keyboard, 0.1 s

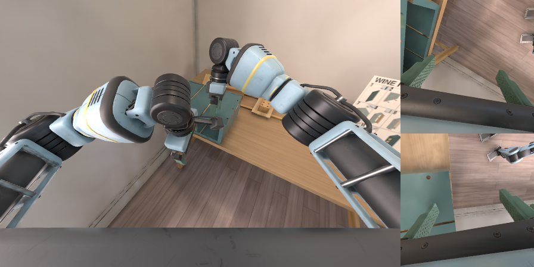R 61 354 406, -6 96 -26, -28 -26 -92, 109. L -37 348 249, 7 97 25, -28 25 -93, 110. Base. Head 0 50. Camera 564, 0 77 64, 100 0 0

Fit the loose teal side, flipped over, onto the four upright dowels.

R> r1 L> f4
